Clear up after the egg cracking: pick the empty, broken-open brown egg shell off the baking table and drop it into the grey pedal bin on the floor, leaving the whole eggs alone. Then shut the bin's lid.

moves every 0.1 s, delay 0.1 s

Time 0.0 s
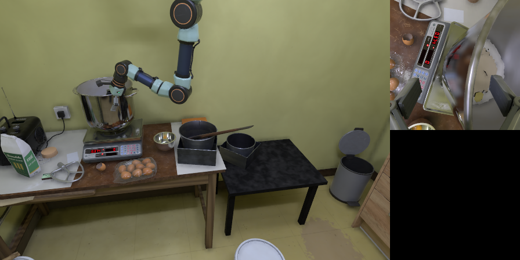C531 R383639545452587503452470583096e481612525

hold
R500496499
R501490499
R502481498
R503473497
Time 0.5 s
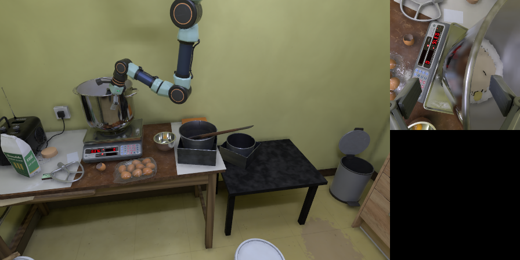C531 R383635544452587503452470583096e481612525

R504468496
R504467494
R504473486
R503482474
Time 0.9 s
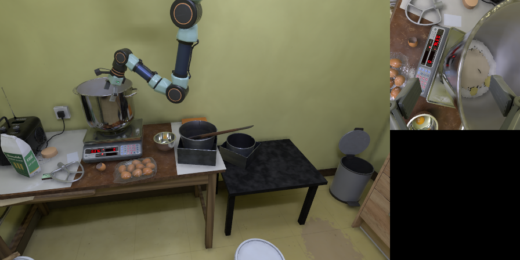C531 R385621541451587504452470583096e477611525

R504491462
R504497455
R503500459
R502500470
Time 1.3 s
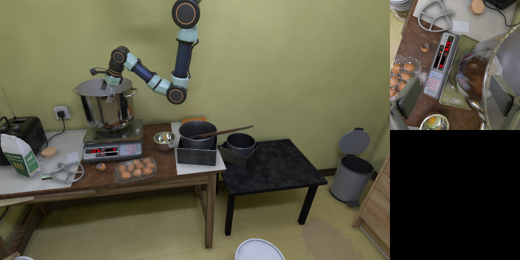C531 R387618525452587504453470583096e477612523

R501500483
R501500493
R500500499
hold
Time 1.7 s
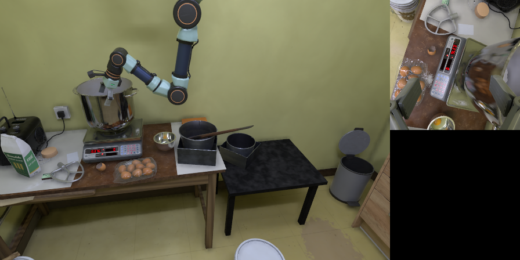C531 R387618519452587504452470583096e478612521

hold
B500502497
B501508490
B503516480
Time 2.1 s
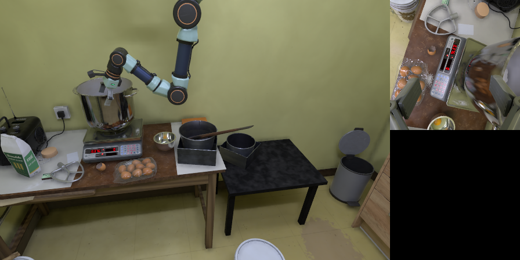C531 R387618519452587504453470583096e478612521

B505524470
B506531461
B507538452
B509545443
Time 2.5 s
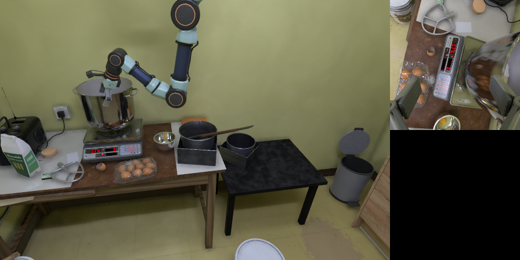C531 R387618518452587508461470587096e477612513

B511550437
B512554432
B513558426
B513560423
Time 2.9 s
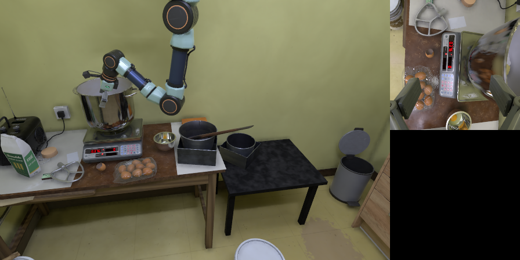C531 R386618515455587517479471593096e474612494

B514562420
B515563420
B515564419
B514563420
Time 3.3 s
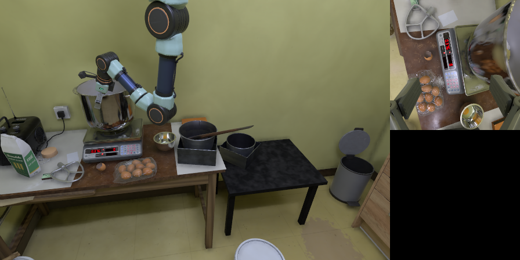C531 R384618513460587527502471596096e464612471

B514560423
B513555429
B511551434
B510547439
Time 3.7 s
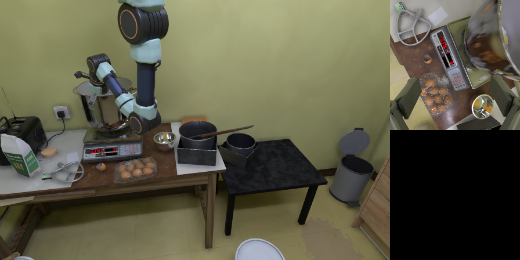C531 R382618512467587536523471593096e450612452

B508541447
B507535455
B505529464
B504522473
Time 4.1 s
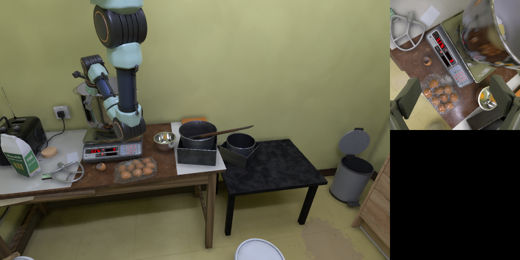C531 R380618511473588540537471588096e438612441

B502514483
B501506493
hold
hold
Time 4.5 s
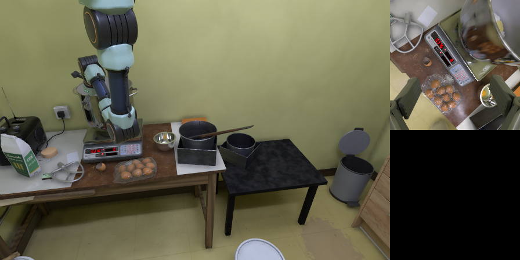C531 R379618510475587542541470586096e433612437

hold
hold
R500507499500499501470
R500515497499499503500
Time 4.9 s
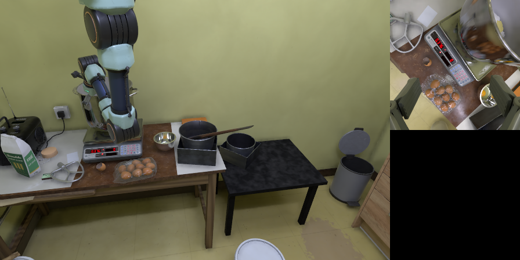C531 R379619510475587542541470586096e433612437

R500527493499498505500
R499538492499497507500
R500545490498498509500
R500548489497500511500
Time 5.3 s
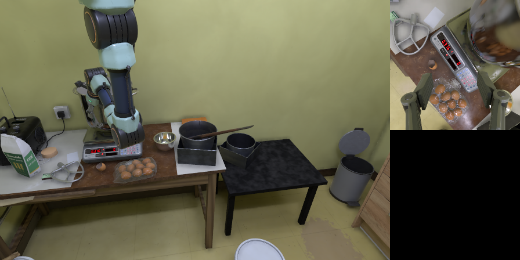C531 R379632508467586539540475588066e439612430

R500550488497501512500
R500550489497503512500
R501549489497505512500
R501548490497507511500
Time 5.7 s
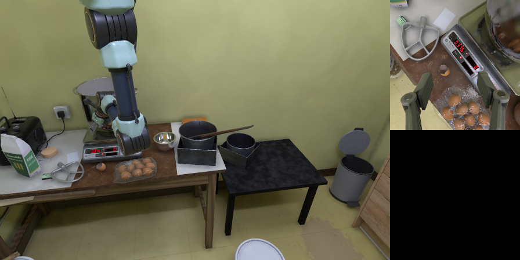C531 R379653503454581536546487588066e446612419

R501546490498508510500
R500542491498508509500
R501531493498507507500
R501520496499505505500
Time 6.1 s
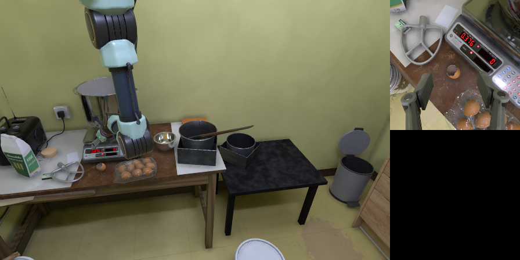C531 R379673499447576538557498582066e449611414

R501509497
R500503499500501500500
hold
hold
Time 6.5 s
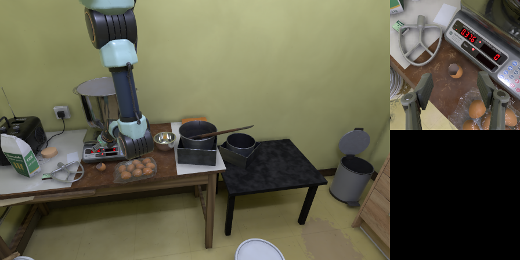C531 R379676498446574540560500580066e450611413

hold
R500505500e500505500
R500513500e500512500
R500520500e500519500
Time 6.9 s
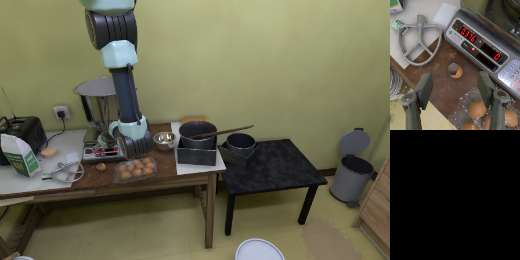C531 R379678498447574540560500580066e450612414

R500524500e500521500
R500525500e500522500
R500523500e500521500
R500521500e500521500
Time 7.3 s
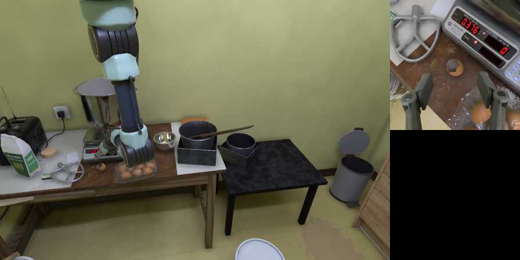C531 R379688498446574540560500580066e449620414

R500519500e500521499
R500514500e501520498
R500507500e501513498
R500502500
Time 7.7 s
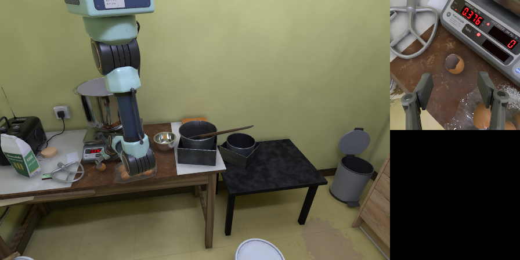C531 R379695498446574540560500580066e450630414

hold
hold
hold
R497506502
R493513505
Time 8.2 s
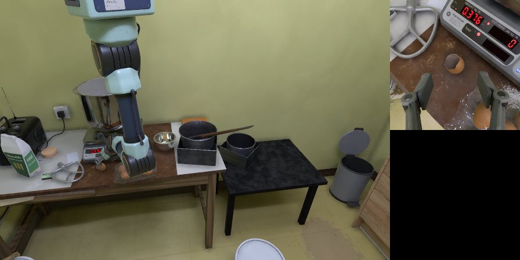C531 R379696498446574540560500580066e450631413

R488521509
R485527511
R485527511
R487523510
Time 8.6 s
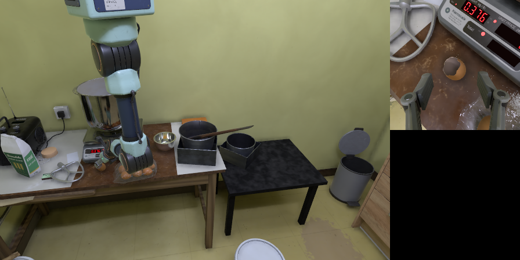C531 R374704502446574540560500580066e445632421

R490519508
R492515507
R494511504
R496506502500500500472
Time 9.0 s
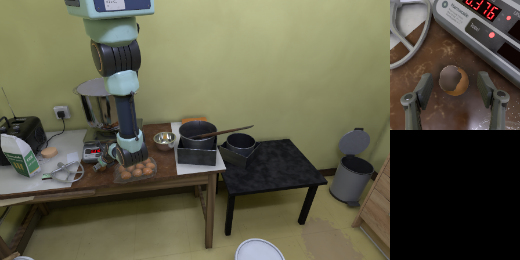C531 R369713506446574540560500580066e440632429

R498503501
R500502501
R500501501
hold
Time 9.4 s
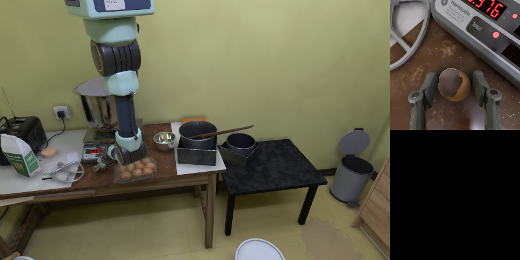C531 R368715506446574540560500580047e438632431

hold
hold
R500500500500500500493
hold
hold
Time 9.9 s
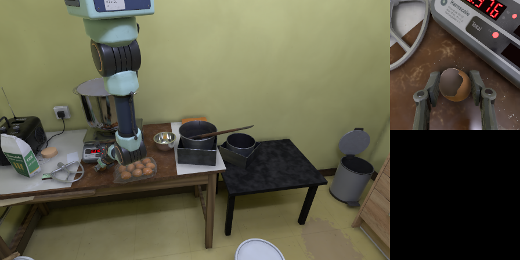C531 R368715507446574540560500580044e438632431

R502493498
R504485497
R508475494
R510466494
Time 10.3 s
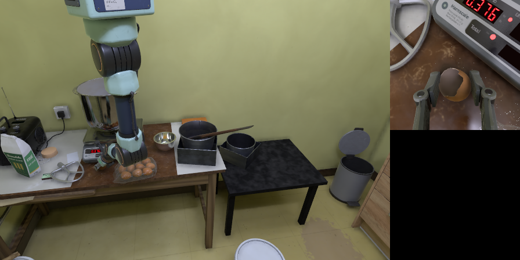C531 R369712506447575540560500580044e440632428

R514461498500502501500
R517457504501504501500
R519456510501506500500
R521455514500507500500
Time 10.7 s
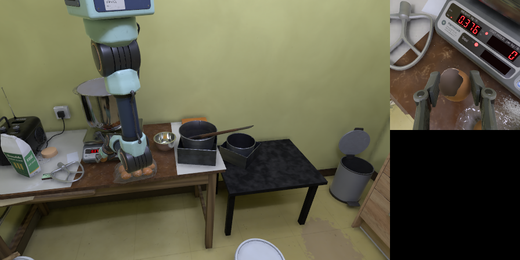C531 R375695505447574542562500578044e446632419

R522456516500508500500
R523455516500508500500
R524455516500508500504
R525456516501509500500
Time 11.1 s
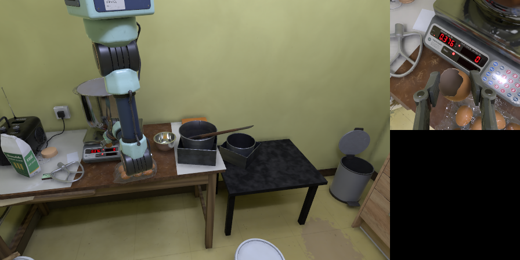C531 R385676511452574547570500571044e447631415

R527458515501509500500
R530459514500509500500
R532460515500510500500
R533461515500511500500
